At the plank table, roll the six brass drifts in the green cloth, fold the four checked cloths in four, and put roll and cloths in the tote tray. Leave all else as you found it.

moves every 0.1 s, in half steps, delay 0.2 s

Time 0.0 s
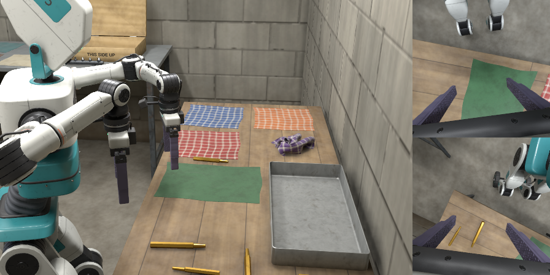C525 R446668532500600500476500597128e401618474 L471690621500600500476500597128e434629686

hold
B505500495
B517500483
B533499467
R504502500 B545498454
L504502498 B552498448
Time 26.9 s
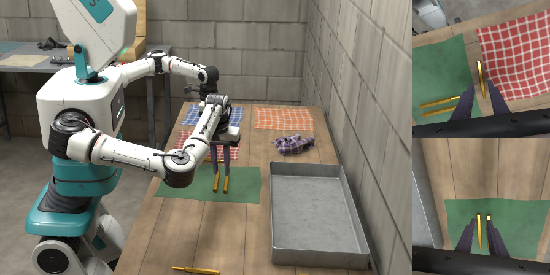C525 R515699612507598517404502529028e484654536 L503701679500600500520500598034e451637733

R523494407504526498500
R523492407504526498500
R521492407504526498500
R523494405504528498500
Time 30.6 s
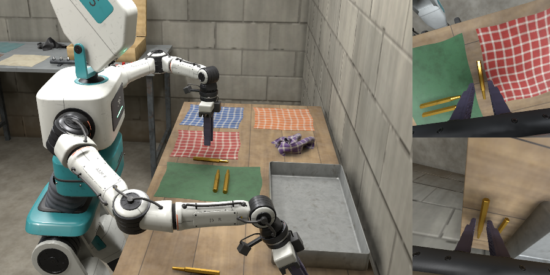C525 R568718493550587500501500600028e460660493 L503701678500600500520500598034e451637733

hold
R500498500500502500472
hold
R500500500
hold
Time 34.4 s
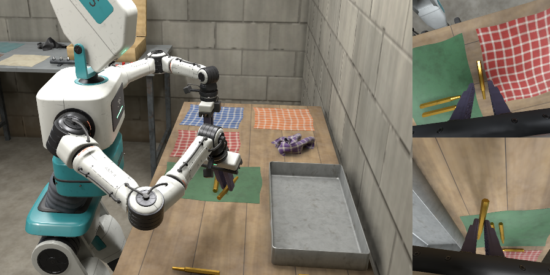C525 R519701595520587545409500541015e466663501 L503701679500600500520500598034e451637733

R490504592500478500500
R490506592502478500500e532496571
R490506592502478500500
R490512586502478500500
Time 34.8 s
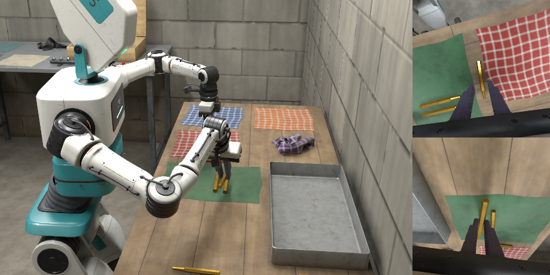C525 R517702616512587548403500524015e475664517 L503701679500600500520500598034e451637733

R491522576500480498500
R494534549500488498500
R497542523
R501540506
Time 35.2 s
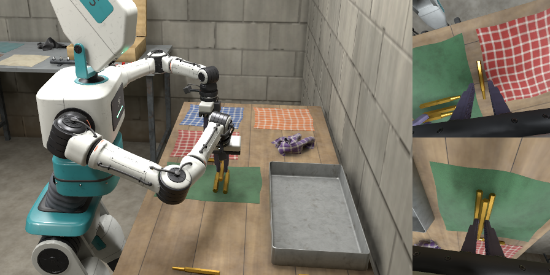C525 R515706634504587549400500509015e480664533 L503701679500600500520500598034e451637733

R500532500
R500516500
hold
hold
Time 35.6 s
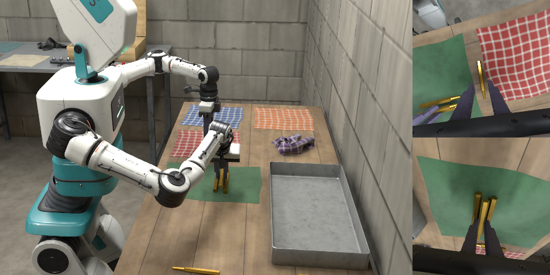C525 R515714635504587550400500508015e479668535 L503701678500600500520500598034e451637733

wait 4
R500498500
hold
hold
R500500500500500500510
R500500500500500500509
hold
hold
hold
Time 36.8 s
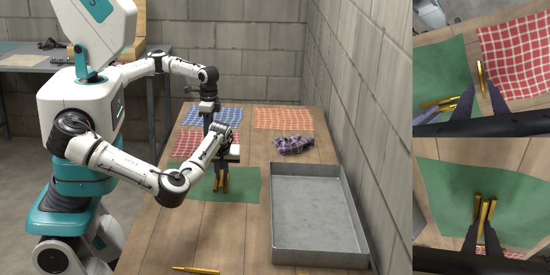C525 R515715635504587550400500508015e479669535 L503701679500600500520500598034e451637733

R500500500
hold
hold
R499484494
R498466486
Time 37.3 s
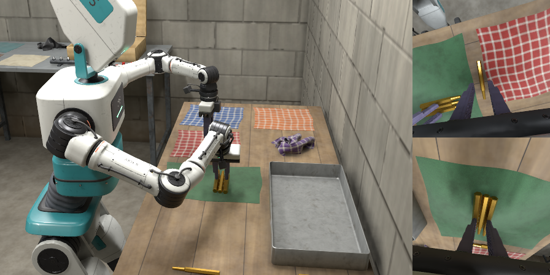C525 R515714635504587550400500508024e479669535 L503701679500600500520500598034e451637733

R499446474
R502438462500502500500
R507446439500512500500
R515462418500522502500
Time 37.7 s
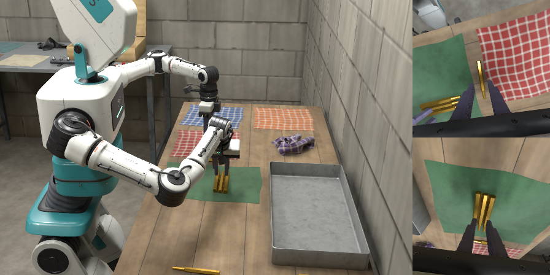C525 R515707632505587550400500509024e480666532 L503701679500600500520500598034e451637733

R519476407500526502500e479486424
R521488405500528500500
R521492405500530500500
R521494403498528502500
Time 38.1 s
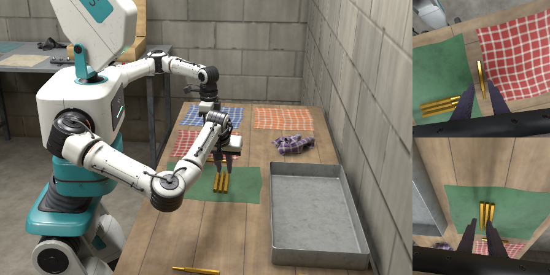C525 R517699618510586549402500520024e477662519 L503701678500600500520500598034e451637733

R523492403498528502500
R523492403500530500500
R523492403500530500500
R521492403500528500500
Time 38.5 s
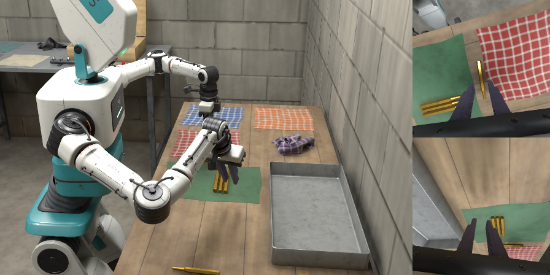C525 R522696594522587545410500544024e469661503 L503701679500600500520500598034e451637733

R521492403500528500500
R523492401498530500500
R523492401498530500500
R525492402500530500500e459476462
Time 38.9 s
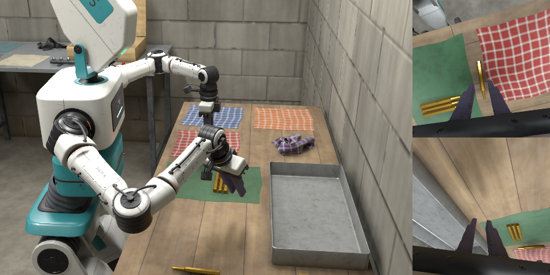C525 R527694572532586539422500563024e458659491 L503701679500600500520500598034e451637733

R529494406500530500500e467482472
R536496411500530500500e478488482
R543500422500532500500
R552500430500534498500
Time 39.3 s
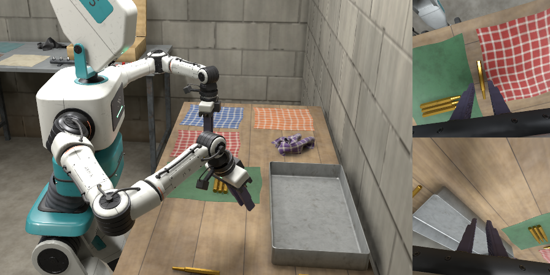C525 R532692550540586531439500579024e450655483 L503701678500600500520500598034e451637733

R557502435500536498500
R561504437500536498500
R561504437498534498500
R561504437500534498500
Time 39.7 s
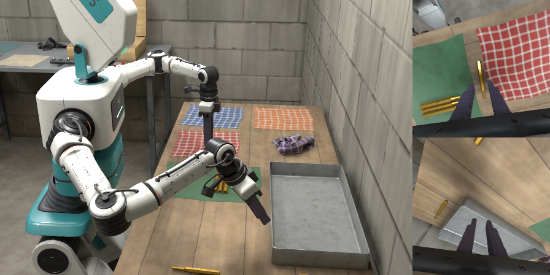C525 R543693534547586520461500592024e449654483 L503701679500600500520500598034e451637733

R561504439500536498500
R561504439500536496500
R560508441500536496500
R556516447500534498500
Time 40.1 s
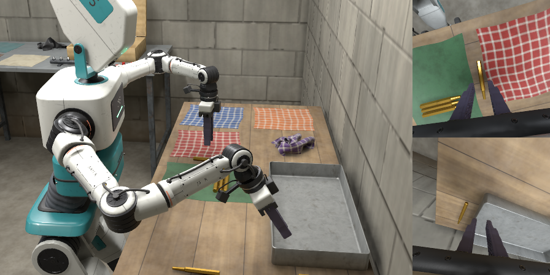C525 R557694520551586507487499599024e455655487 L503701678500600500520500598034e451637733

R554534460498522498500
R549552472498512498500
R538560483
R528556495
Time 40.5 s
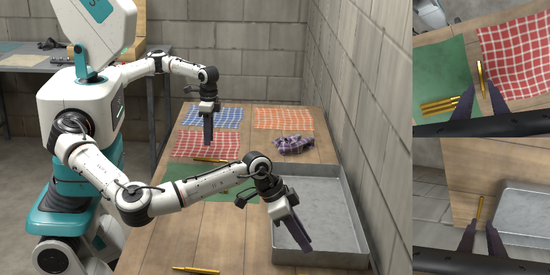C525 R569698508552585495510500599024e462655494 L503701679500600500520500598034e451637733

R518544500
R514532500
R508518499
R502506500
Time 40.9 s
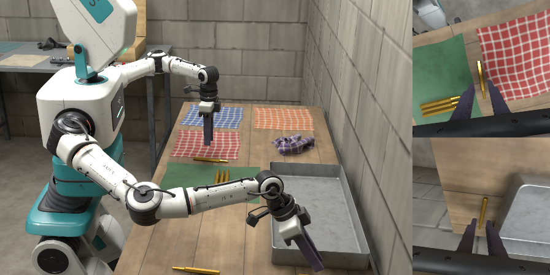C525 R576710506552585494512500599024e466659500 L503701678500600500520500598034e451637733

hold
hold
R506516499
R512532501
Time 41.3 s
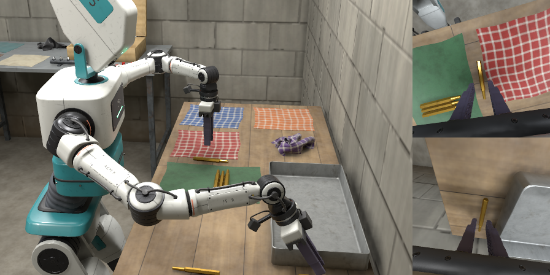C525 R577712506553585494512500599024e467660501 L503701679500600500520500598034e451637733

R512532503
R510522501
R506512499
hold
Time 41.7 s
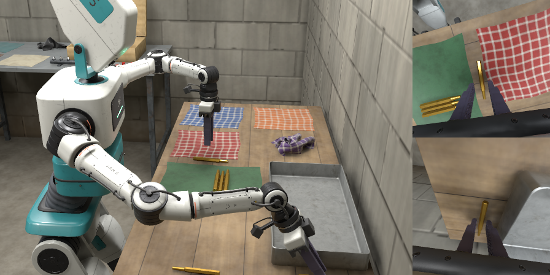C525 R579718506552585494512500599024e469661504 L503701679500600500520500598034e451637733

R500500500
hold
R500500500500500500476
hold
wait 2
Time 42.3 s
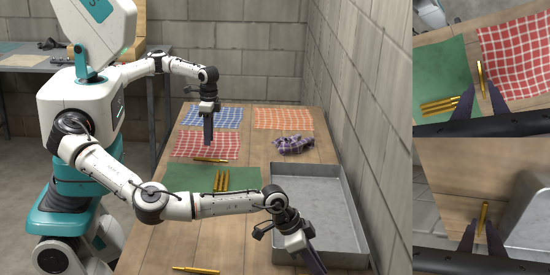C525 R580719506553585494512500599024e469661505 L503701679500600500520500598034e451637733

hold
hold
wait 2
R496484500e497488488
R490464501
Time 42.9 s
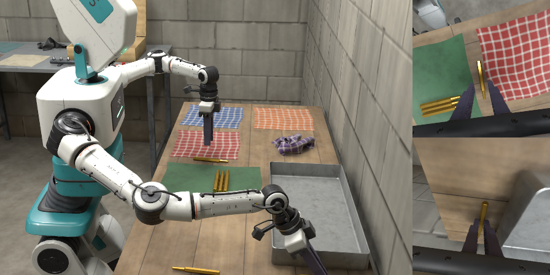C525 R580719506553585494512500599013e469661505 L503701678500600500520500598034e451637733

R484442500
R480428502
R473418507
R462422517500498500500
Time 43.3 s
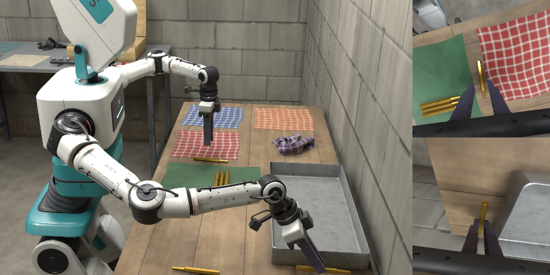C525 R577710506553585493512500599013e468659501 L503701678500600500520500598034e451637733

R453444532500486500500
R447470544500472502500
R442488553500466502500
R436496560500464500500
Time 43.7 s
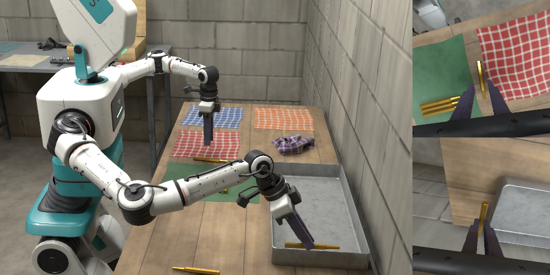C525 R568695511553585497505500600013e463655494 L503701679500600500520500598034e451637733

R433502564500464500500
R433502566502464502500e465494472
R433502566502464502500e469494477
R435500566500464500500
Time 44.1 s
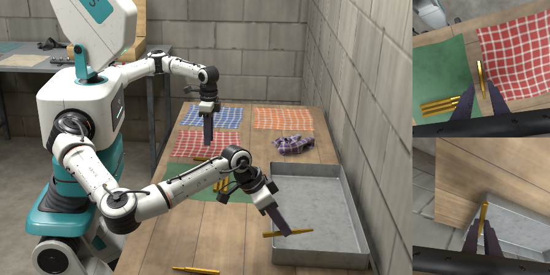C525 R554694525552585511479501598013e454656487 L503701678500600500520500598034e451637733

R435502566500466500500
R435502564502466502500
R439502565502466502500
R444500569500466500500
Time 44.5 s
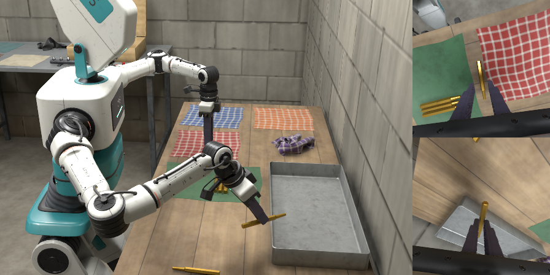C525 R540694539548585524454501589013e448655482 L503701678500600500520500598034e451636733

R453502580500468500500
R464506589500470502500
R477510593500470502500
R483510597500472500500
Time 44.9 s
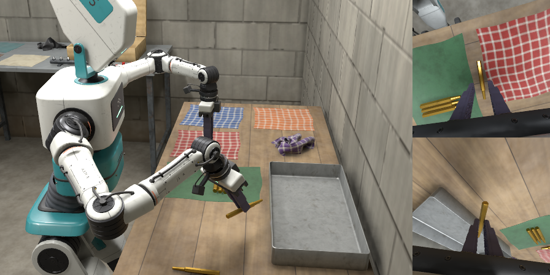C525 R528695556540585535433500575013e447656482 L503701678500600500520500598034e451636733

R487508596502474500500e547512541
R487508596502474500500
R487508594500474500500
R487508594500474498500
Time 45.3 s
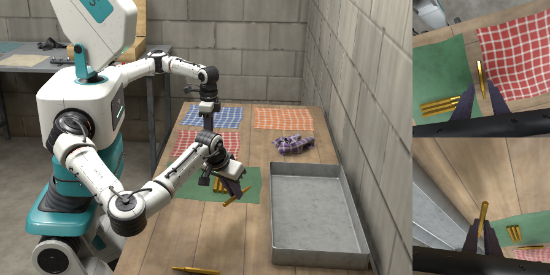C525 R525697577531585543419500559013e457660490 L503701679500600500520500598034e451637733

R487510596502476498500
R485510598502474500500
R487508596500474500500
R487508594500474500500
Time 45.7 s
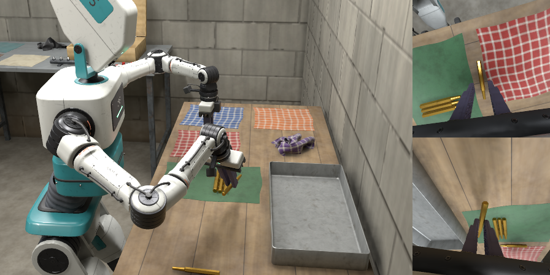C525 R522700598522585548409500541013e467663503 L503701678500600500520500598034e451637733

R487508594500474500500
R487508594502476500500
R486514588502476498500
R489524578502476498500
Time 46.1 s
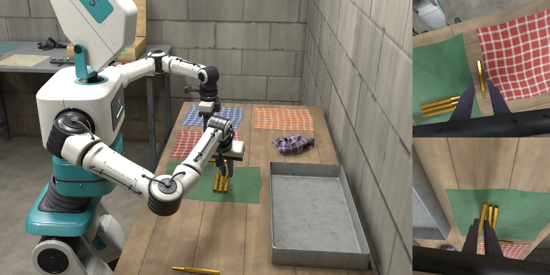C525 R519702617512585551403499524013e476665519 L503701678500600500520500598034e451637733

R492536553500486500500
R497544527500496500500e500512520
R499542508
R500532500
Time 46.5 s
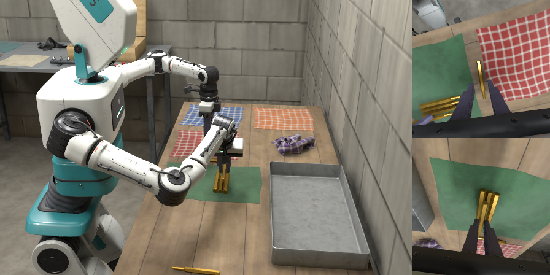C525 R517708634504585552400500508013e480666533 L503701679500600500520500598034e451637733

R500518498
hold
hold
hold
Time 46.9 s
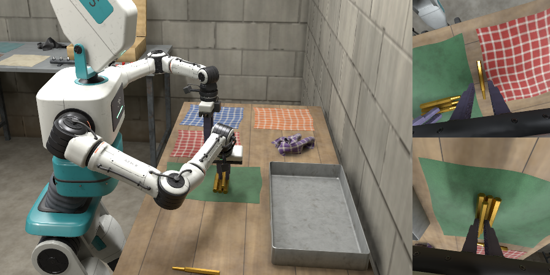C525 R517714635504585553400500508013e479669534 L503701678500600500520500598034e451637733

R500498500500500500511
hold
hold
R500500500
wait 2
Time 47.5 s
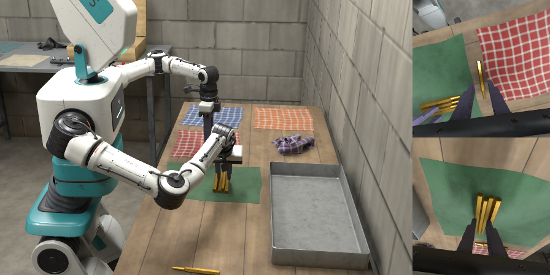C525 R517714635504585553400500508024e479669534 L503701679500600500520500598034e451637733

hold
hold
R500502500
hold
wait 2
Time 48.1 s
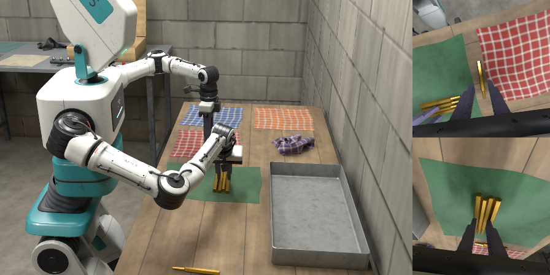C525 R517714635504585553400500508024e479669534 L503701679500600500520500598034e451637733

R499484494500500500504
R498468486
R497450476
R496440466500502500500
R494450450498512502500
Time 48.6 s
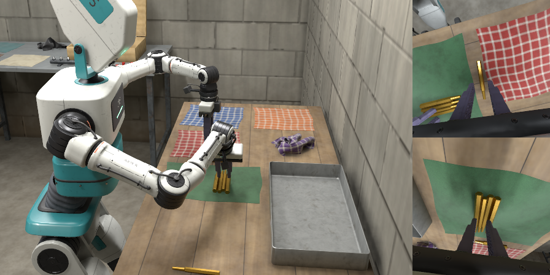C525 R517711633505585553400500509024e479668532 L503701679500600500520500598034e451637733

R489470437495522507500
R490484429495528507500
R489496425495530509500
R487502421495530509500
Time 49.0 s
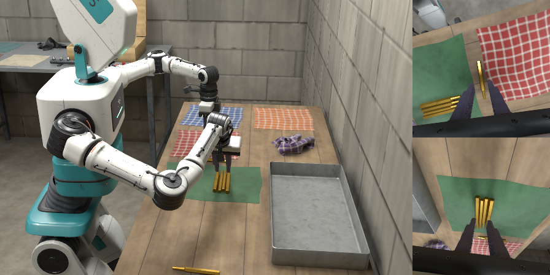C525 R515701625507585552401499515028e478664524 L503701679500600500520500598034e451637733

R487502421493530509500
R487504423493532509500
R487504423493532509500e469486443
R487502419495532507500
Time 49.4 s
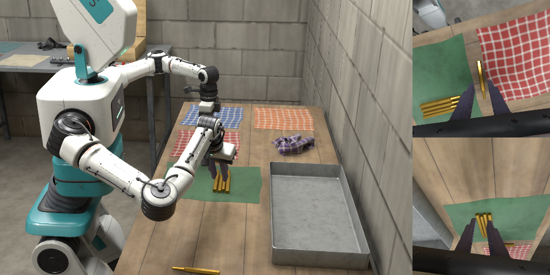C525 R512700605514588545409494540028e472663510 L503701678500600500520500598034e451637733

R486500417493532507500
R487502419493532509500
R487504421495530509500
R487504421495530509500
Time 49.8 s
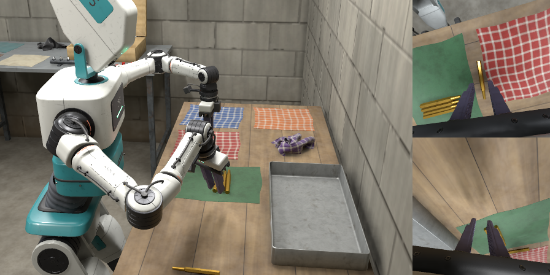C525 R509700588520591536422492562028e464661498 L503701678500600500520500598034e451637733

R489502421493532509500
R489502421493532509500
R487502419493532509500
R487502419493532507500
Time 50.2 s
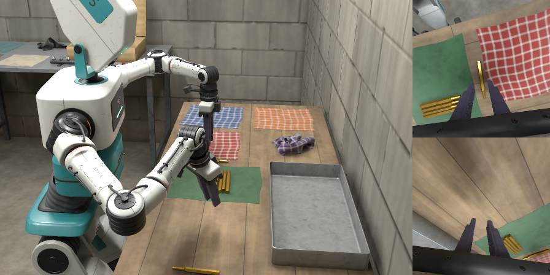C525 R506701570522594528440491580028e455658489 L503701678500600500520500598034e451637733

R487502419493532507500
R487502421495532509500
R487502423495532509500
R489502419493532507500
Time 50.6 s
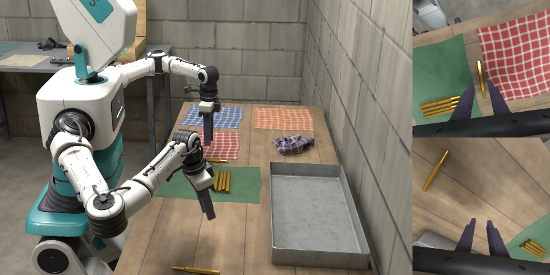C525 R503701552522596517462492592028e445654481 L503701679500600500520500598034e451637733

R488502417493532507500
R487502419493532509500
R487502421493532509500
R489506427495532507500
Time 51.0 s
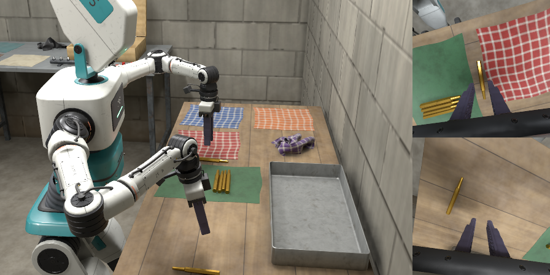C525 R501702536521597509484494598028e436650475 L503701679500600500520500598034e451637733

R488514435495530507500
R492534449495522505500
R494554462496512502500
R498560480
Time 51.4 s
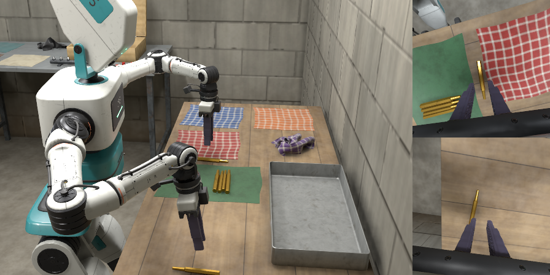C525 R498703518515599500511498599028e428646473 L503701678500600500520500598034e451637733

R499554494
R500544500
R500534502500500500500
R500518502
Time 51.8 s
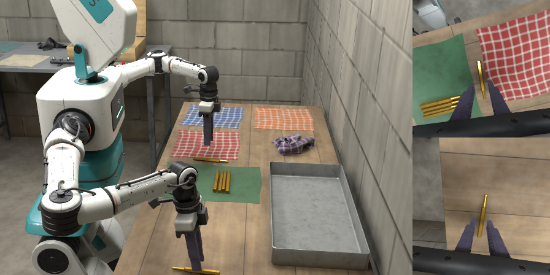C525 R497716513514599498517500599028e425647472 L503701678500600500520500598034e451637733

R500506500
hold
hold
R500500500500500500472
hold
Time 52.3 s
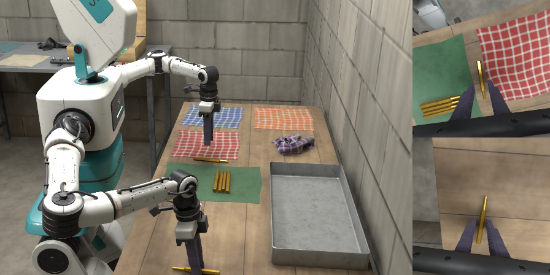C525 R497720513514599498517500599028e426648472 L503701678500600500520500598034e451637733

hold
hold
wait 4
R500482504500498500500
R501464508500494500500
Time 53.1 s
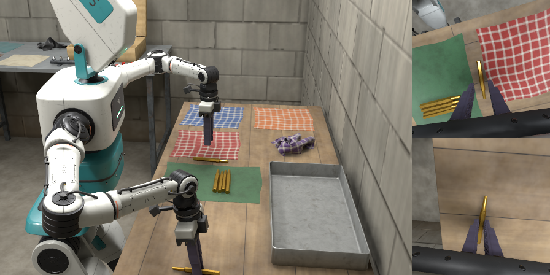C525 R497720513514599498517500599013e426648472 L503701678500600500520500598034e451637733

R502446518500490500500
R504436532500486500500e523494505
R508450551500478500500e538506512
R510472571500470500500e550518518
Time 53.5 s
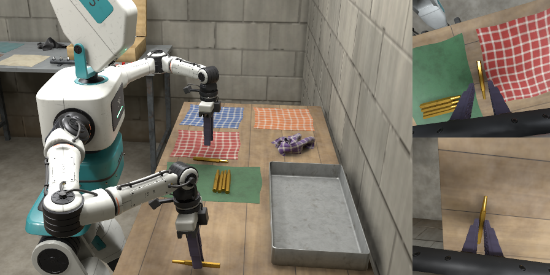C525 R497713515514599499512500599013e427647472 L503701678500600500520500598034e451637733

R510488583500466500500e562526527
R510494589500466500500e566526533
R511498593500466500500e569524538
R511498593500466500500
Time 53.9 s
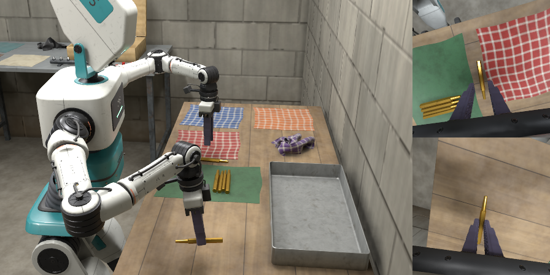C525 R499706529514599501491500600013e437651476 L503701678500600500520500598034e451637733

R511498593502466500500
R511498593502466500500
R511498593502464500500
R511498591500464500500
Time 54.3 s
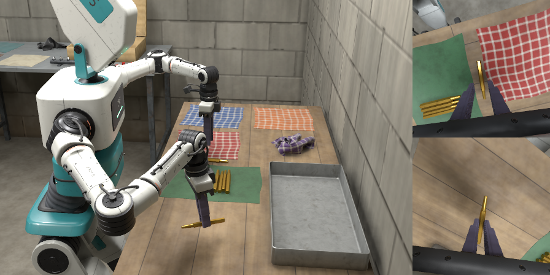C525 R502705550513599505466500594013e453656486 L503701678500600500520500598034e451637733

R511498593500466498500
R511496593502466498500
R511496591502466500500
R513496591500466500500
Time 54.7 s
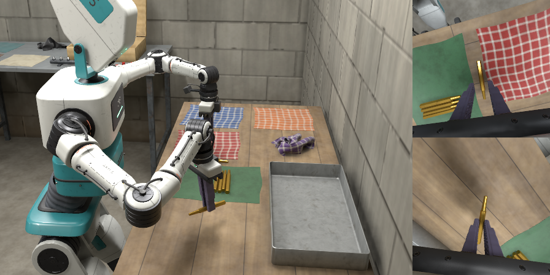C525 R504705568511599508444500583013e466659500 L503701678500600500520500598034e451637733

R511498591500466500500
R510496589502468498500e534490571
R510498589502468498500e530486571
R511496591502466500500
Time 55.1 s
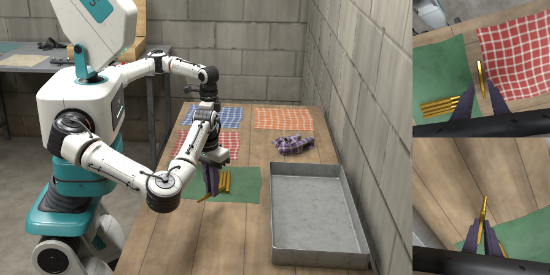C525 R507704591508599510422500563013e477659516 L503701679500600500520500598034e451637733

R511498593502466500500
R511498591502466498500
R511496591500466498500
R511496591500466498500
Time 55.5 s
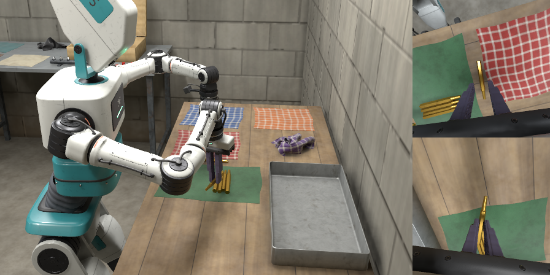C525 R509704609505599513410499544013e483656534 L503701679500600500520500598034e451637733

R509506581502468500500
R510518565502474500500
R507534541502484498500
R502546520
